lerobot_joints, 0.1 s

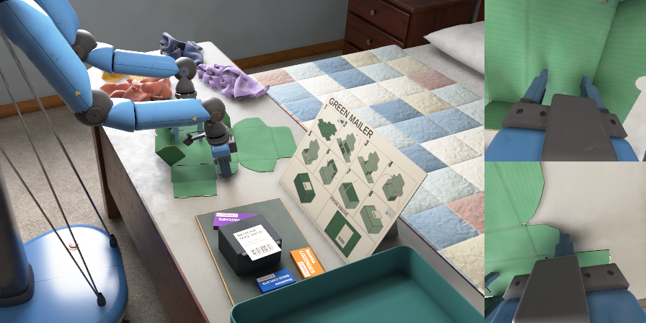R joints -3 17 67 1 -73 14, 571 -189 19, 18 2 -98, -19 -98 -6, 0. L joints -16 18 64 14 -81 -87, 507 33 18, -5 -24 -97, -98 19 0, 66. Torso joints 690. Base. Camera 191 -1535 1022, 25 78 -57, 95 -30 1
{"right_j1.pos": -2.8, "right_j2.pos": 17.1, "right_j3.pos": 66.6, "right_j4.pos": 0.6, "right_j5.pos": -73.3, "right_j6.pos": 14.1, "right_grip.pos": 0, "left_j1.pos": -16.2, "left_j2.pos": 18.3, "left_j3.pos": 64.1, "left_j4.pos": 14.3, "left_j5.pos": -81.4, "left_j6.pos": -86.7, "left_grip.pos": 70, "t1.pos": 690.2, "forward.pos": 0.0, "left.pos": 0.0, "turn_left.pos": 0.0}

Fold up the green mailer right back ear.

{"right_j1.pos": 0.5, "right_j2.pos": 16.1, "right_j3.pos": 69.9, "right_j4.pos": 10.5, "right_j5.pos": -74.1, "right_j6.pos": 9.4, "right_grip.pos": 0, "left_j1.pos": -16.0, "left_j2.pos": 18.9, "left_j3.pos": 60.4, "left_j4.pos": 15.3, "left_j5.pos": -78.7, "left_j6.pos": -87.9, "left_grip.pos": 71, "t1.pos": 689.1, "forward.pos": 0.0, "left.pos": 0.1, "turn_left.pos": 0.0}
